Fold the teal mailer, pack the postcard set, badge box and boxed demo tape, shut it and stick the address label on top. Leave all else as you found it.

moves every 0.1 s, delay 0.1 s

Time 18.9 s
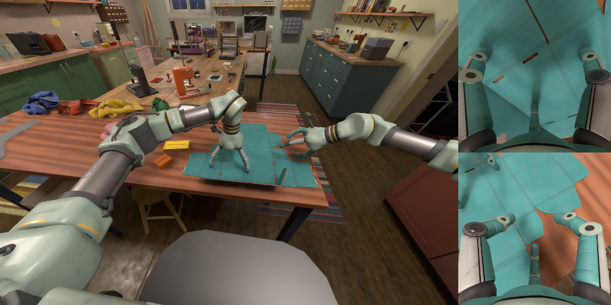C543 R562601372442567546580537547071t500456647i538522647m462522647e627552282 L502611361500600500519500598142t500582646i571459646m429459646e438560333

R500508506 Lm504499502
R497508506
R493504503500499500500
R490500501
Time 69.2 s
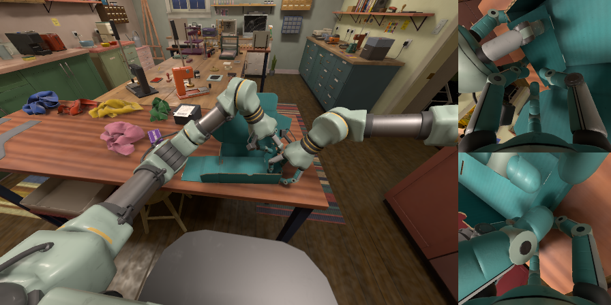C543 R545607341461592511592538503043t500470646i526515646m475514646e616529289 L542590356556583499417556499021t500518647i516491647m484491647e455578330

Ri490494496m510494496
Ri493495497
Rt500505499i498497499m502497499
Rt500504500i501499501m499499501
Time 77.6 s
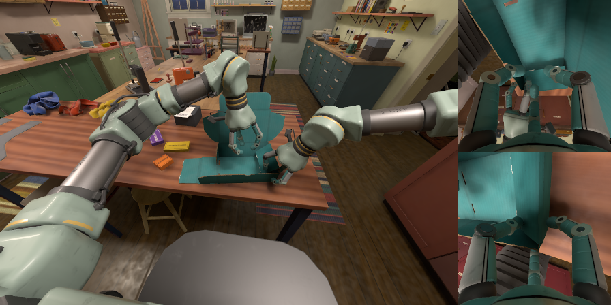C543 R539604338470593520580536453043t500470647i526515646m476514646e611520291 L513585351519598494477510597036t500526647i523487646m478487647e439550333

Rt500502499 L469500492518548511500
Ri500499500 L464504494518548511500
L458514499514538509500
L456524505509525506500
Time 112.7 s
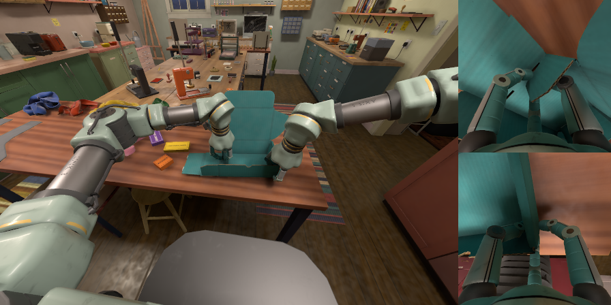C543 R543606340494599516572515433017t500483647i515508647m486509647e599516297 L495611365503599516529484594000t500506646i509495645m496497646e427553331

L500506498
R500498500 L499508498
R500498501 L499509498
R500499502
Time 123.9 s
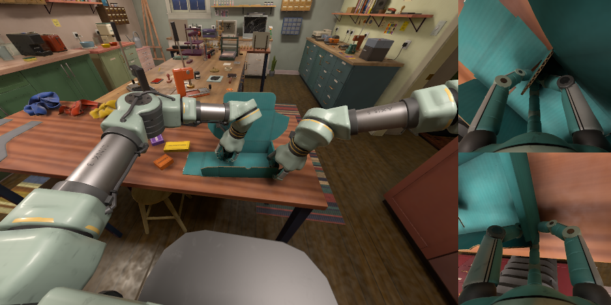C543 R543607342484596523568527432011t500485645i512508645m490506648e606519295 L496612366470594515531495595000t500506645i509494646m496497644e448545334

Rm508494497
Ri497499500m508494496
Ri496498499m508494495
hold
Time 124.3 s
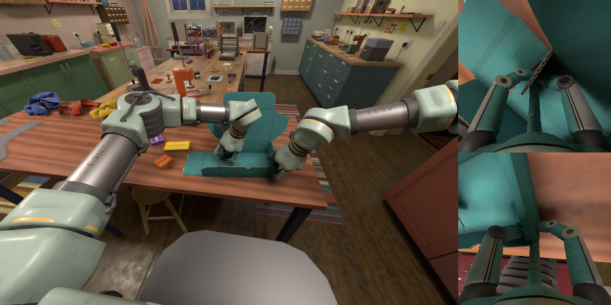C543 R543607342484596523568527432010t500485646i512508646m492504649e606519295 L496612366470594515531495595000t500506645i509494646m496497644e448545334

R499499502
R499499503
hold
Ri500500498m498501499
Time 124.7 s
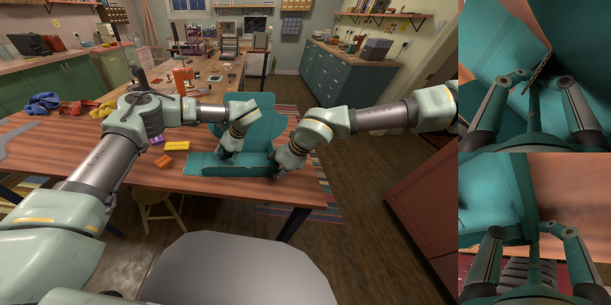C543 R543607342484596523568527432009t500485646i512508646m492504648e606519295 L496612366470594515531495595000t500506645i509494646m496497644e448545334

Rm497501499
Ri500499497m497501499
Ri499497497
Ri494494501m503498498
Ri494493500m505497498
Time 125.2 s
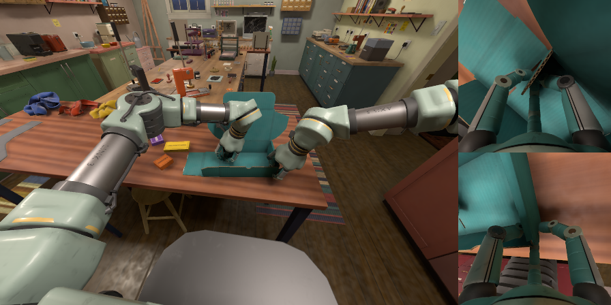C543 R543607342484596523568527432012t500486646i513508643m489506647e606519295 L496612366470594515531495595000t500506645i509494646m496497644e448545334

Ri494493501m505497499
Ri494493500m508496498
R498500501m510496497
Ri494494500m512496496
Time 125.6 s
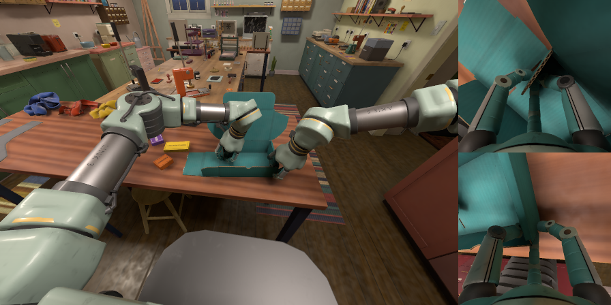C543 R543606342484596523568527432010t500485646i511506647m491505648e606519295 L496612366470594515531495595000t500506645i509494646m496497644e448545334

hold
hold
hold
hold
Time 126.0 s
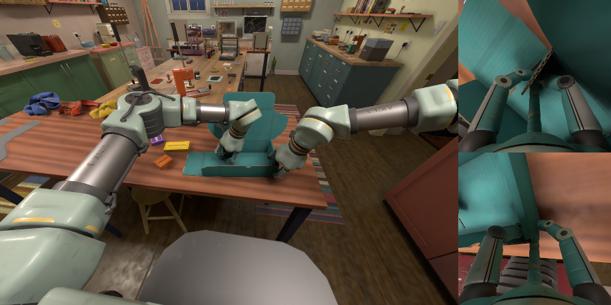C543 R543606342484596523568527432008t500485646i512506650m493503648e606519295 L496612366470594515531495595000t500506645i509494646m496497644e448545334

Rt500507501i498500498m500501498
Rt500509502i499502498m497503499
Rt500508501i500502498m496504499
Ri498499497m499501498
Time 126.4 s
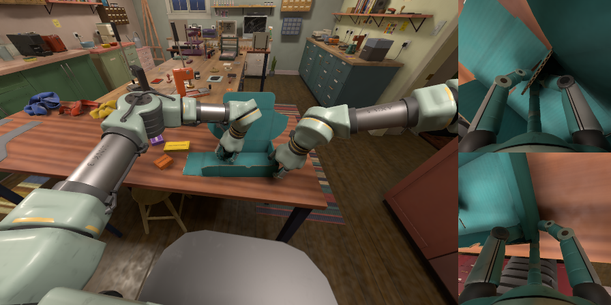C543 R543606343484596523568527432008t500488648i512508649m492505648e605519295 L496612366470594515531495595000t500506645i509494646m496497644e448545334

Ri495495496m503498497
Ri492491494m504497498
Ri489487493m505496499
hold
Ri495496499
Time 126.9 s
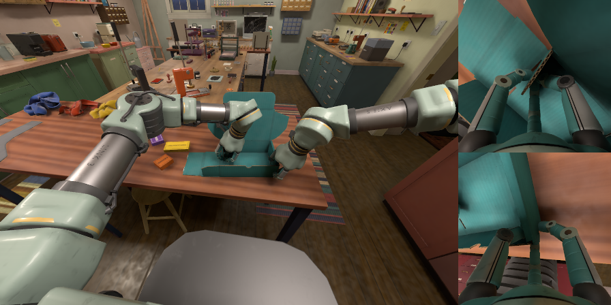C543 R543606342484596523568528432006t500490649i512508647m492505646e606519295 L496612366470594515531495595000t500506645i509494646m496497644e448545334

Ri492494498m506496498
Ri491494497m508496497
Ri490492496m510495495
Ri487491493m512494494
Ri486490491m513494492 Lt500478485m526516476
L496507499t500486490i477515481m519511484
R499501501 L497505499t500500498i493505494m502502496
R499502501 L497504499t500511502i505498500m490495502
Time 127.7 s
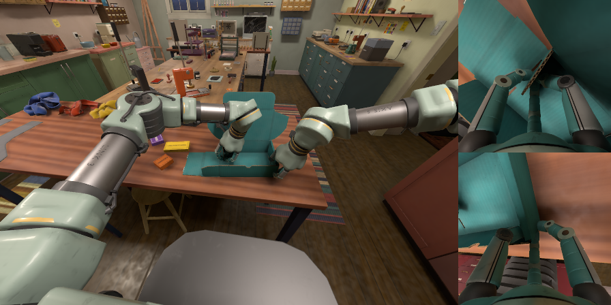C543 R543606342484596523568527432005t500488650i511506648m494503646e606519295 L496612366470594515531495595000t500506644i509494646m496498644e448545334

L497502499498500501500t500511503i507496501m489493503
R499502500 L498500499t500511503i507496501
L498499499499500499500t500510503m490494504
R499502500 L498498499500500490500t500508502i501499500m490494504
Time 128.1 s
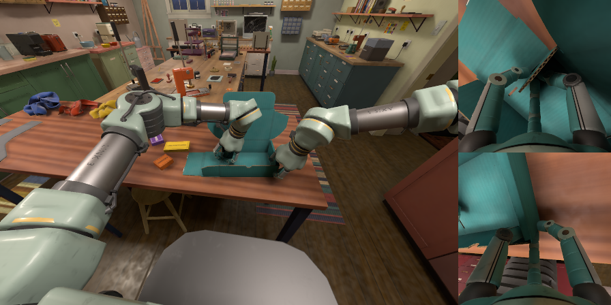C543 R544607342484596523568527432005t500488650i511505648m494502646e606519294 L495612366469594513531497595013t500515645i516491647m491495644e448544334

L496496499501500481500t500506502i499500500m490493504
L495495500501499475500m489494504
L495494500502499474500m491495504e448527495
L497490496501499482500t500496498i497502498m502501499e464519495
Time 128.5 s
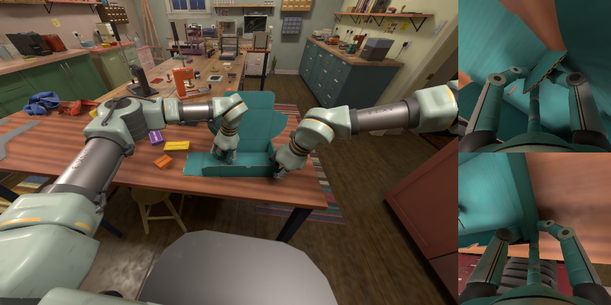C543 R544607342484596523568527432005t500488650i511505648m494502646e606519294 L495610366491599515529489595025t500522648i516490647m482489647e436548333

L498483491t500492497i493505497m510506496
L498469481500500498500t500490496i491506495m514508494
L498456474500499499500t500492497i491505496m511507495
L498445475499496499500t500503502i505497503m496498502
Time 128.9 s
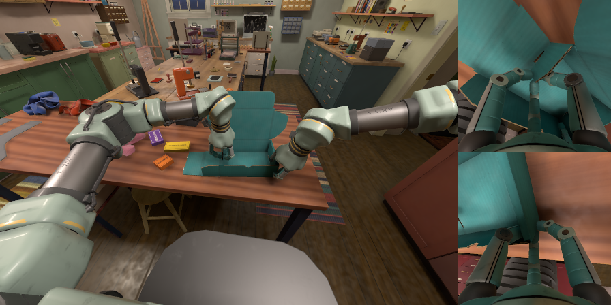C543 R544607342484596523568528432005t500487650i511505648m494502646e606519294 L495603361503599516527484595007t500513644i509495643m491494644e426550331

L501445481498489498500i508495504
L511459491495476497500
L522478499493463495500
L529493504491454494500m498499501
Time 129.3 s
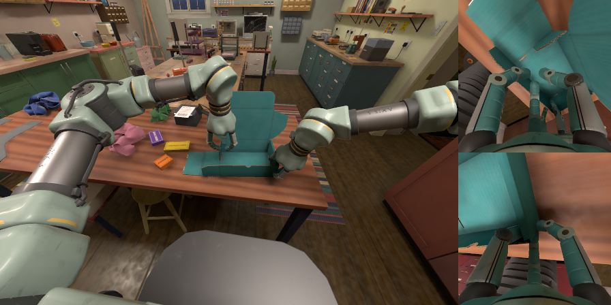C543 R544607342484596523568528432005t500487650i511505648m494502646e606519294 L496586356503599513507487599018t500517647i515491646m486492646e426539331

L531499506491451493500
L530500507491451493500
L529500507492451493500
L529499506492451493500e528520503
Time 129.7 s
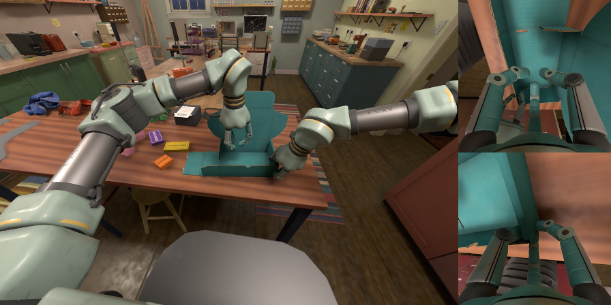C543 R544607342484596523568528432005t500487650i511505648m494502646e606519294 L508585358507600504448500585020t500518647i516491646m485491647e438542333

L530500506492451493500
L531500506492452492500
L533501507492453493500
L538504507493459494500
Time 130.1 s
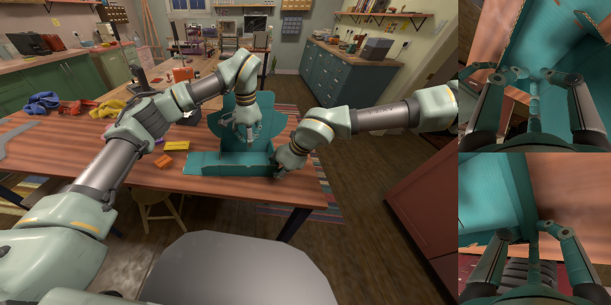C543 R544607342484596523568528432005t500487650i511504648m494502646e606519294 L519585360515599500409514538020t500518647i516491646m484491647e448548334

L543508506495468495500
L546512506497481497500e543506494
L542513505
L528509503
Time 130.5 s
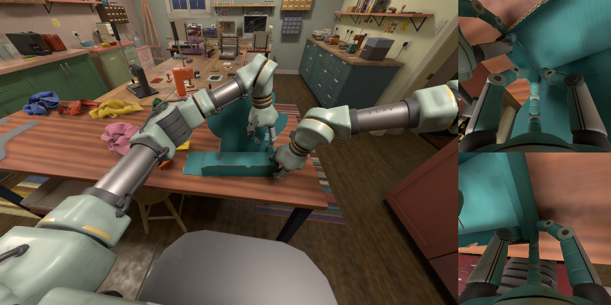C543 R544607342484596523568528432005t500487650i511504648m494502646e606519294 L535589363520598499402520502020t500518647i516491647m484491647e462553333

hold
Ri496501499m501502500 L501500500501500499500
Ri494502498m501504500
Ri491502497m502504499
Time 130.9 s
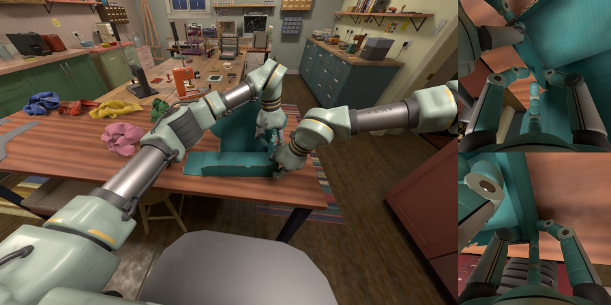C543 R543607342484596523568528432006t500488650i512506648m493504646e606519294 L541591364521598500402521501020t500518647i516491647m484491647e469553331

Ri488500495m503503498
Ri487498494m504500497
Ri487494493m504497497 L500500498
L500503499
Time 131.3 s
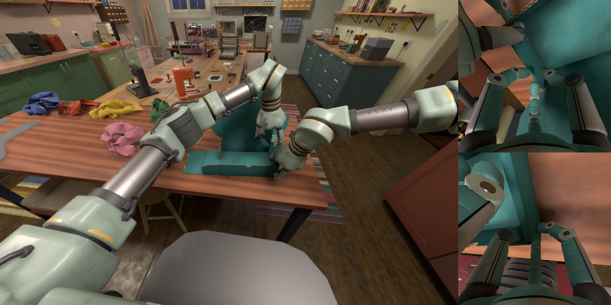C543 R543607342484596523568528432005t500489649i509509647m494506645e606519294 L541591363521598500402521501020t500518647i516491647m484491647e469553331

L500506500
L499507500
L499507499
R500501499 L499507499
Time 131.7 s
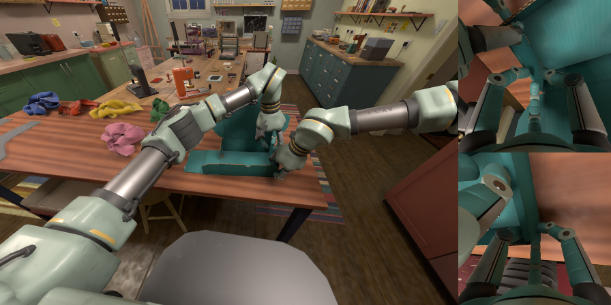C543 R543607342484596523568528432005t500489649i509508647m494506645e606519294 L541593364521598500402521501020t500518647i516491646m484491647e469554331

R500502499 L499508499
R500503499 L498510499
R500504499 L498514499
R500505499i499497500m501497501 L498517499
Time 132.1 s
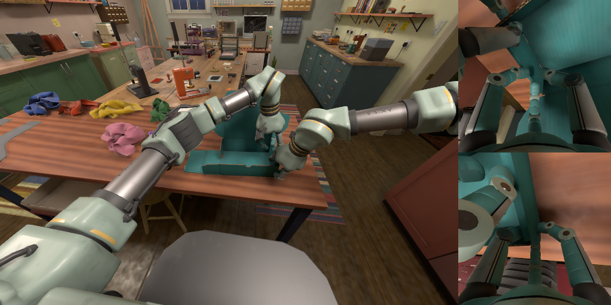C543 R544607342484596523568528432005t500488650i509508647m494505645e606520294 L541595364522598500402522502020t500518647i515491646m484491646e469556331

Ri499495499m501495501 L499518499
Ri498493499m502494501 L499518499
Ri495492497m503493499 L499518500i501501502
Ri493491496m504493497
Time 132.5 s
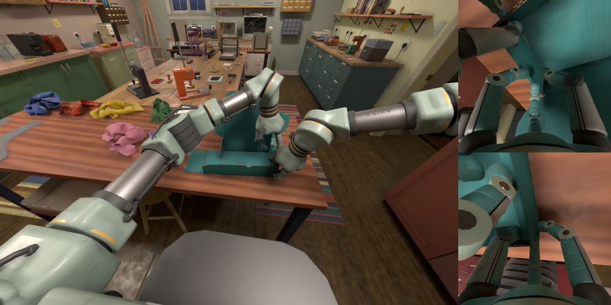C543 R544608343484596523568528432005t500488650i511506648m494503647e607520296 L541595365523597501403523502021t500518647i515490645m484491646e468557332

Ri491491495m504493496 Li501501503m501500502
Ri489491494m503495496
hold
Li501501503
L499515499m501500502
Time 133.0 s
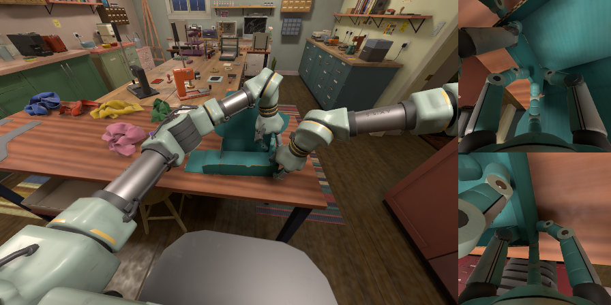C543 R544608343484596523568528432005t500487650i510505647m493502646e607520296 L541595365523597501403523502020t500518647i515491646m484491646e468557333

R499501501 L500508499i501501503
R500500501 L500502500i502501503m502500502
L500495500
L501492499500501501500
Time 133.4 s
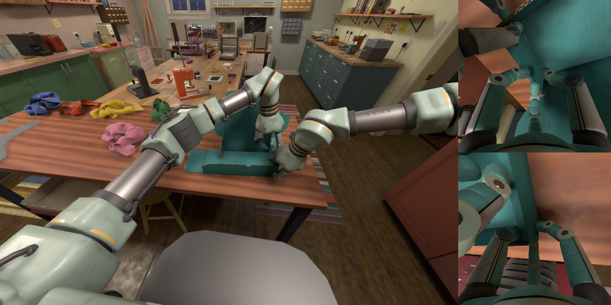C543 R544608342484596523568527432005t500487650i510505647m493502646e606520295 L541595365522597500403522501019t500518647i515491647m484491647e469556332

Ri499500499m502502499 L503491497500503501500
Ri498500498m504504498 L504492496500504500500i500500499m499500499
Ri497500498m505505498 Li499500498
Ri495498497 Lm499500499
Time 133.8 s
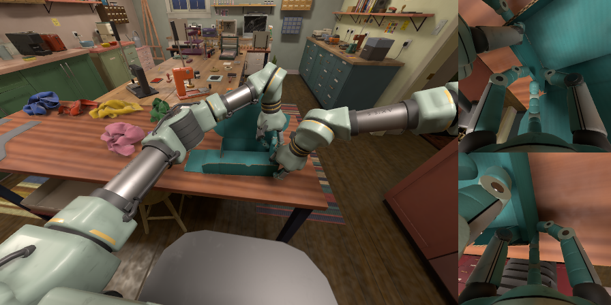C543 R544608342484596523568528432006t500487650i510507647m494504646e606520294 L542592363521598499402521504020t500518647i517492649m486491648e470553331

Ri494495497m504500498
Ri492493497m502496499
Li500499500
Ri498498500m498497501
Ri497497499m498495501
Ri496496497m497493500 L497499500
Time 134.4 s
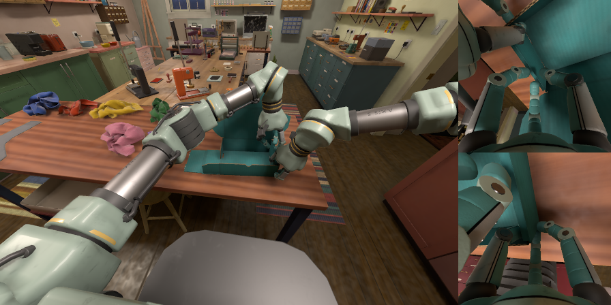C543 R544608342484596523568528432005t500487650i510507648m495505646e606520294 L542592363521598499402521505020t500518647i516491647m485491647e470553331

Ri494494496m498492499
Ri493493495m500494498
Ri492492495m503496497
Ri491491494m506499496
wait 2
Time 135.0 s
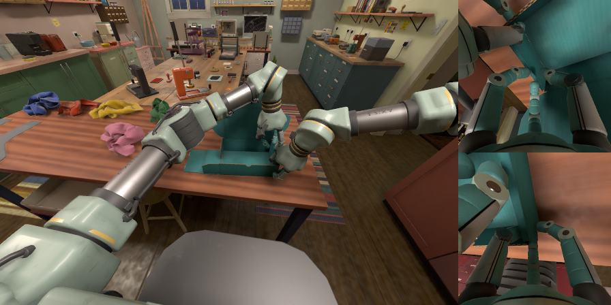C543 R544608342484596523568528432005t500487650i510506647m492501646e606520294 L542592364521598499402521505020t500518647i516491647m485491647e470553331

L500502499501501500500
R499500500 L501505500
R500500500 L501509499500501501500
R500501501 L500510499
L499511499500500500500
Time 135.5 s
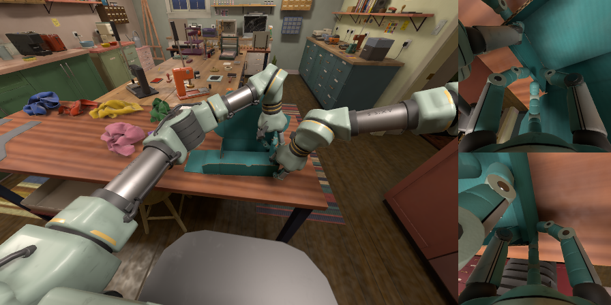C543 R544608342484596523568527432005t500487650i510506647m493501645e606520294 L543594364521598499402521506020t500518647i516491647m485491647e471554331

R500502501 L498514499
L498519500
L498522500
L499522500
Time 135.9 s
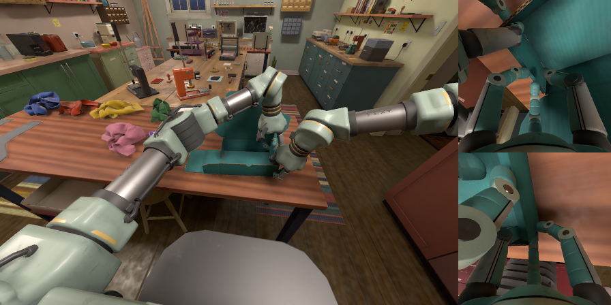C543 R544608343484596523568528432005t500487650i510505647m493501645e607520295 L543595364522598500403522507020t500518647i515491646m484491646e471556332

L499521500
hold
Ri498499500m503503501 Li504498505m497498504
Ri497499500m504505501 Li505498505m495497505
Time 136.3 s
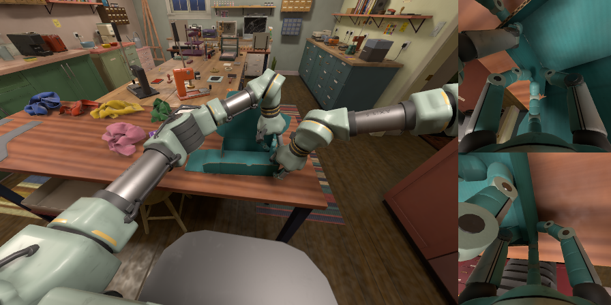C543 R545608343484596523568527432005t500487650i510505647m493501645e607521296 L543596365523597500403523506015t500518647i512492643m488493644e470557332

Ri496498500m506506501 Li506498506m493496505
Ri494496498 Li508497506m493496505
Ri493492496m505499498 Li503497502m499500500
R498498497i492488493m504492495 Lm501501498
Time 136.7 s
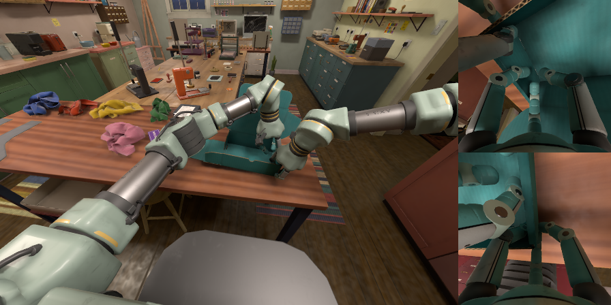C543 R544609343484596522568527432007t500489649i510509649m496509648e606520294 L542601364521598498402521506022t500518647i517491649m483490648e470559330

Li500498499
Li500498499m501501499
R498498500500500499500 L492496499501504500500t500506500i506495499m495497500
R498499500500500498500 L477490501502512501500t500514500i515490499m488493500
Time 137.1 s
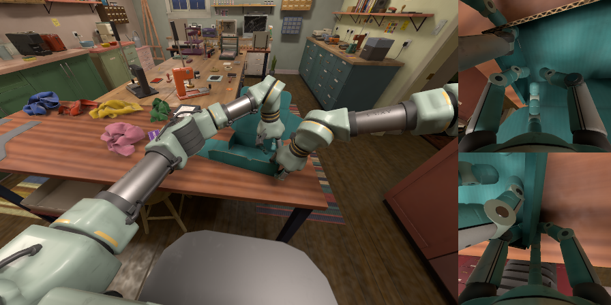C543 R544608342484596522568527432005t500487650i508507647m494506646e606520294 L542601364521598499402521506021t500518647i516491648m484491646e470559331

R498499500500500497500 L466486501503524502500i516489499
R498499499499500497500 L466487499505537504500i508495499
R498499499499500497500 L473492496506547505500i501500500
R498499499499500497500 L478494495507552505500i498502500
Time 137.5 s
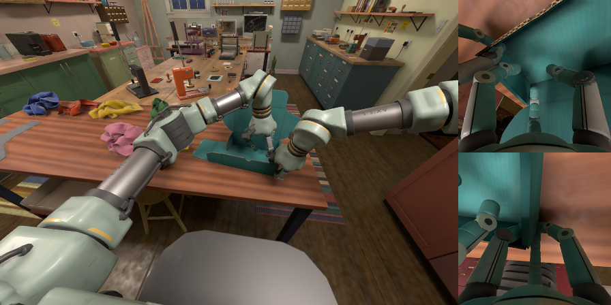C543 R544608342487597522568525431005t500487650i509506647m494506646e604519295 L532597364517599498410516540050t500531647i530482646m473484647e461553332

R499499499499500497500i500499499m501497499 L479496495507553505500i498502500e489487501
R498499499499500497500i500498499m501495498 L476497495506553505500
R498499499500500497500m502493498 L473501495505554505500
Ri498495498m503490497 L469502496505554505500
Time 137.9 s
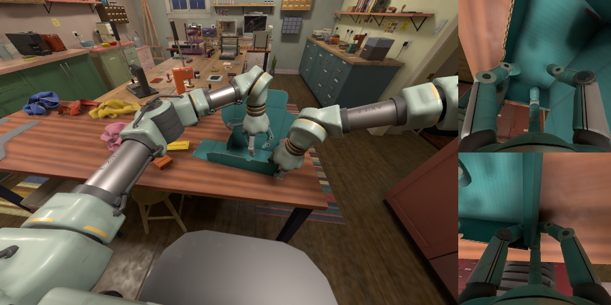C543 R544608342490597521569522431006t500487650i509507647m494506646e602518296 L525596363509600497447507584049t500532647i528484647m472484647e457549333

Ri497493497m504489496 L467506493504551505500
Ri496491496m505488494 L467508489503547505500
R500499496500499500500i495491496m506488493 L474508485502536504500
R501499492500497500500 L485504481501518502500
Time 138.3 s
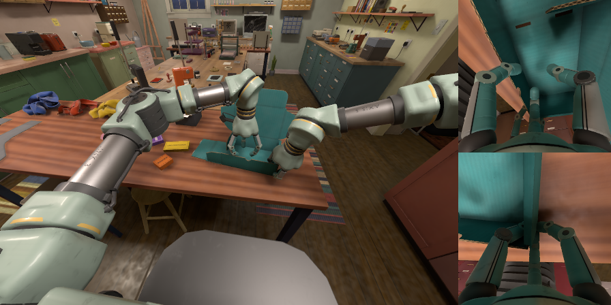C543 R544608342492597521569521431005t500486650i510505647m493503646e601518296 L513598361502600499509500600048t500532647i528484646m472484647e447544333

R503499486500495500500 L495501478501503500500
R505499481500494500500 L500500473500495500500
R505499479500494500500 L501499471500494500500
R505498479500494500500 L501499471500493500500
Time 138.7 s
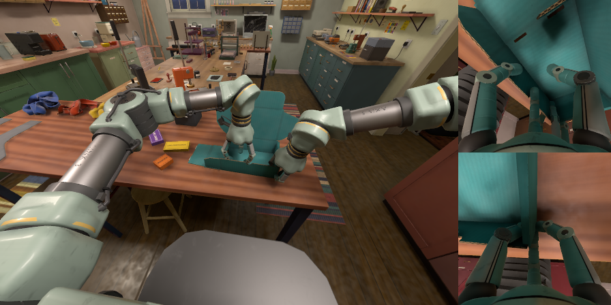C543 R545608338490597520573521435005t500485651i510503647m494501645e604517294 L510599353500600501523499597048t500532647i528485646m472484647e442545333

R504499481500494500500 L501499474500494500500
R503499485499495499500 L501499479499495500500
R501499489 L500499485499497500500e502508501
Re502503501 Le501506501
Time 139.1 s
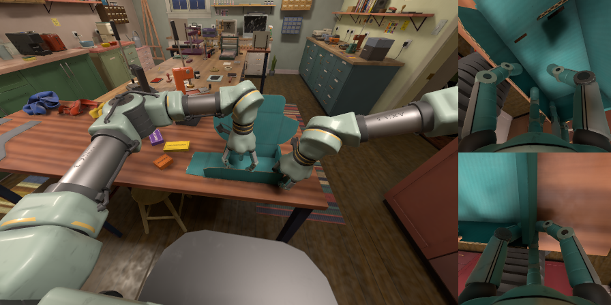C543 R546608332489597520578521440005t500485651i510503647m494501645e608517292 L510599344500600501515499599048t500532647i528485646m472484647e441546333

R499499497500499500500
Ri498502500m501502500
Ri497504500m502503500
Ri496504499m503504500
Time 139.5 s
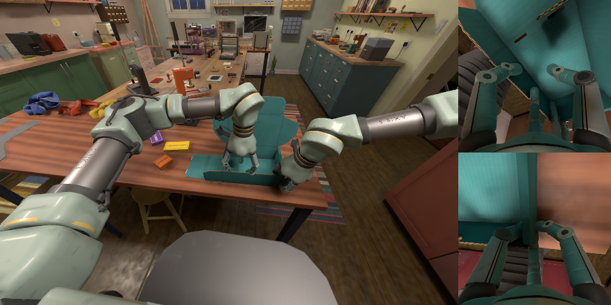C543 R547609331489598519579520442006t500485651i510504647m493502646e609518291 L510600342500600500514500599048t500532647i528484646m472484647e441548333

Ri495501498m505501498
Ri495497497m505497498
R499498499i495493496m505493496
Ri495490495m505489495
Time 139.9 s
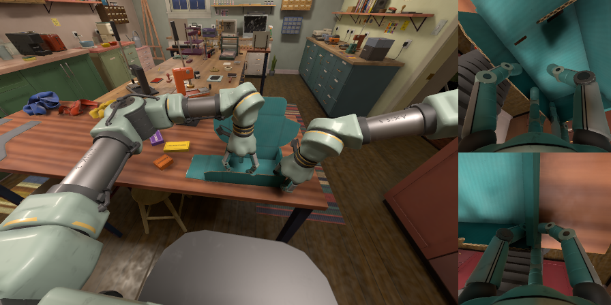C543 R547609331489598519579520442006t500488650i509508647m494506646e608518291 L510600342500600500514500599048t500532647i528484646m472484647e441547333

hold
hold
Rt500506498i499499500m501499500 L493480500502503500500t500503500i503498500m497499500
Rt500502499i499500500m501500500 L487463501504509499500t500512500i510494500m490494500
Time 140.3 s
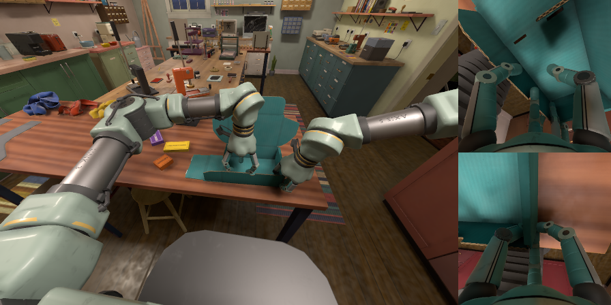C543 R546608331489598519579520442005t500487650i509506646m494504646e608518291 L510600342500600500514500599048t500532647i528484646m472484647e441547333

R500498498t500499500i500501500m500501500 L484462498509522498500
R499497498t500498499i502500499m498500499 L483477492514533498500
R499496498t500497499i503501499m497501499 L484489489517541498500
R499492499t500496500i504502500m496502500 L484493488518543498500
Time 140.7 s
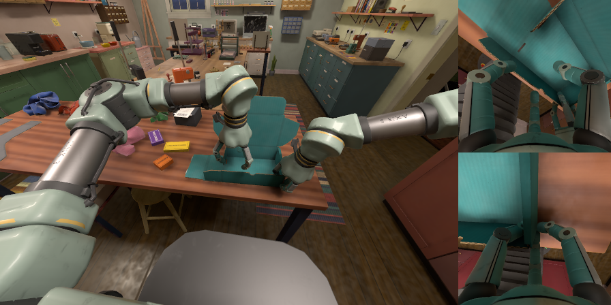C543 R547608330489598519579520442008t500485650i510507646m493505646e609518291 L505589342504599512543487590070t500543647i537479646m463478647e434539332

R499475500t500490498i510505500m490505501 L485495489518544498500
R498457501499502500500t500485497i516509500m483509501 L485496489518544497500
R492451505495512500500t500481497i521512500m478512500 L485495489518544497500
R485459509489523500500t500480498i522512500m477513500 L484495488518544497500
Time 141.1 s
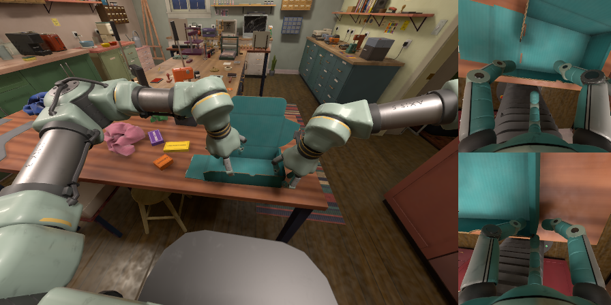C543 R546598331489598518578520440035t500472648i522513646m481512646e609513288 L500587338519594529582469548071t500544647i538479646m462478647e421536328

R477473516485534499500i514507500m485508500e460484520 L484495489518543498500
R473486520484541499500t500493500i506503500 L484496490518543498500
R470497522488546498500 L485496491518544498500
R471506522492547497500m499501500 L485497491518544497500
